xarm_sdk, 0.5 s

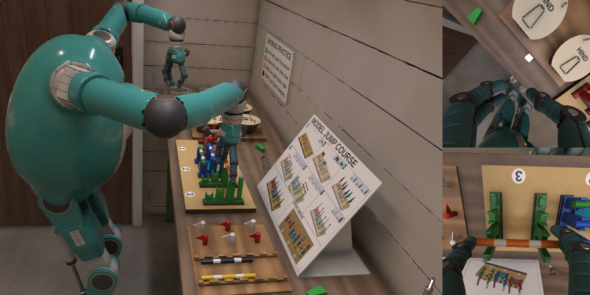R 441 -261 115, 0 -1 -100, -8 100 -1, 117, tips 0 -69 146, 12 59 150, -12 71 146. L 316 332 189, 1 0 -100, 70 -72 1, 28, tips 0 23 145, 12 -22 146, -12 -22 147. Base. Camera 203 -1318 685, 18 89 -42, 98 -16 9
right.set_servo_cartesian([441.2, -260.7, 115.2, -179.7, -0.1, -175.4])
right.set_gripper_position(787)
right.move_thumb(0.0, -68.5, 145.8)
right.move_index(11.5, 59.4, 149.6)
right.move_middle(-11.5, 71.2, 145.9)
left.set_servo_cartesian([316.4, 332.3, 189.1, 179.6, -0.4, 44.3])
left.set_gripper_position(188)
left.move_thumb(0.0, 23.3, 145.2)
left.move_index(11.5, -21.8, 146.4)
left.move_middle(-11.5, -21.6, 146.6)
base.move(0.0, 0.0, 0.0)

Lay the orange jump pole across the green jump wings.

right.set_servo_cartesian([441.3, -260.5, 104.7, -179.7, -0.1, -175.4])
right.set_gripper_position(686)
right.move_thumb(0.0, -59.2, 148.5)
right.move_index(11.5, 60.1, 149.6)
right.move_middle(-11.5, 55.2, 149.9)
left.set_servo_cartesian([316.4, 332.2, 188.8, 179.6, -0.4, 44.3])
left.set_gripper_position(189)
left.move_thumb(0.0, 24.1, 145.2)
left.move_index(11.5, -21.9, 146.4)
left.move_middle(-11.5, -21.7, 146.5)
base.move(0.1, 0.0, 0.0)
